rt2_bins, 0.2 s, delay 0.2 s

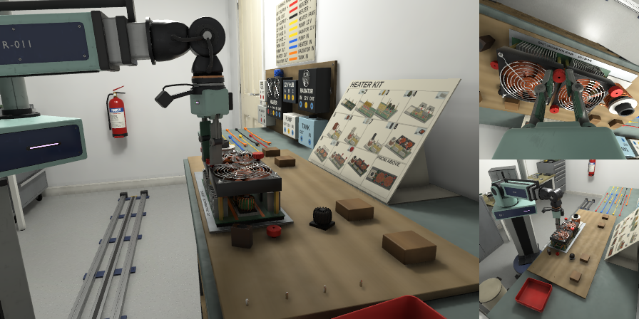R 396 349 127, 0 0 -100, -93 36 0, 22. Base. Camera 829 -141 276, -58 78 -24, 81 59 -3

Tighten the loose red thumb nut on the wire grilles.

0 128 128 128 128 128 128 211 128 128 128
